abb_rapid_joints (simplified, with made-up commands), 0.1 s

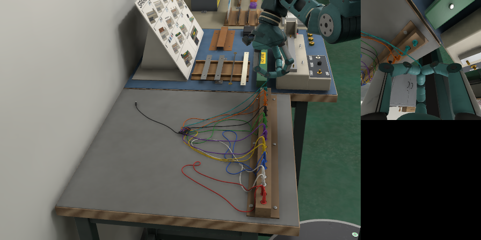R joints 61 1 98 34 -108 115, 226 -180 81, -29 26 -92, -92 -35 19, 2, tips 0 -10 136, 9 5 137, -6 4 136. Torso joints 808. Base. Camera 290 979 677, 17 -82 -54, -99 -16 -6
MoveAbsJ [60.9,0.8,98.0,34.0,-108.4,115.4], v10, fine, tool0;
g_MoveTo 1.7;
Set_thumb [0.0,-10.2,136.2];
Set_index [8.6,4.9,136.6];
Set_middle [-6.4,3.7,135.7];
Set_torso [807.9];
Set_base [0.0,0.0,0.0];

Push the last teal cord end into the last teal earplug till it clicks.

MoveAbsJ [61.2,0.9,97.0,33.5,-108.1,116.3], v60, fine, tool0;
g_MoveTo 0.0;
Set_thumb [0.0,-5.3,132.4];
Set_index [0.6,3.0,130.7];
Set_middle [-1.4,0.7,132.6];
Set_base [0.1,0.0,0.0];
